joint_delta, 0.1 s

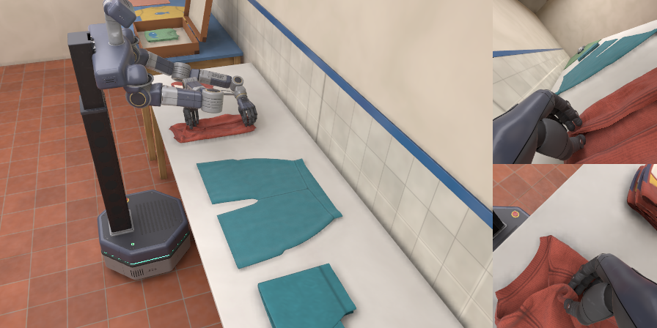R joints 17 84 -106 106 79 -67 1, 320 -19 30, 1 -47 -88, -1 88 -47, 14, tips 15 32 124, 21 61 125, 4 61 125, -13 62 122, -28 63 110. L joints 3 61 -57 26 117 -66 -93, 602 -71 24, 0 -47 -88, -2 88 -47, 13, tips 15 -33 125, 21 -61 125, 4 -61 125, -13 -62 121, -28 -63 109. Torso joints 542. Base. Camera -24 -1840 1226, 26 74 -62, 95 -33 1

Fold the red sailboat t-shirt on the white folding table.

R498500501499501499501502t500499500i500501500m500501500r500501500l500501500 L501501501500499499501502t500501500i500498500m500499500r500499500l500498500 B500500500
